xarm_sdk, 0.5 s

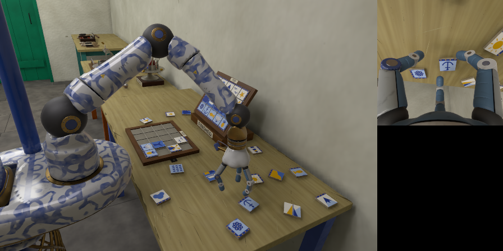R 533 -174 64, 2 -14 -99, 95 -31 6, 72, tips 0 -44 146, 38 22 146, -38 22 146. Base. Camera 91 -673 626, 40 79 -47, 90 -43 4
arm.set_servo_cartesian([533.2, -174.3, 63.9, 176.6, 7.1, 71.5])
arm.set_gripper_position(432)
arm.move_thumb(0.0, -44.5, 146.4)
arm.move_index(38.0, 22.2, 146.3)
arm.move_middle(-38.1, 21.6, 146.2)
base.move(0.0, 0.0, 0.0)

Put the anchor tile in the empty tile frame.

arm.set_servo_cartesian([568.6, -234.5, 53.0, 176.2, 6.9, 74.2])
arm.set_gripper_position(429)
arm.move_thumb(0.0, -45.0, 146.6)
arm.move_index(38.0, 22.4, 146.2)
arm.move_middle(-38.4, 21.7, 146.2)
base.move(0.1, -0.1, 0.0)
